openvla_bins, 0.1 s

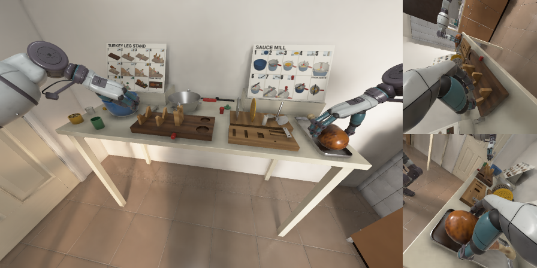R 549 -1 573, 0 80 60, -99 -10 13, 99, tips 22 -2 153, 33 117 154, 9 118 155. L -326 -131 599, 11 27 96, -98 -10 14, 24, tips 22 -36 153, 34 -80 154, 9 -80 154. Base. Head 0 36. Camera 394, 0 -80 -59

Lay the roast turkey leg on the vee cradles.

128 128 128 128 128 128 202 128 131 128 128 125 128 128 125 128 128 128 128 128 128 128 52 128 128 128 128 128 128 128 128 128 128 128 128 128 128
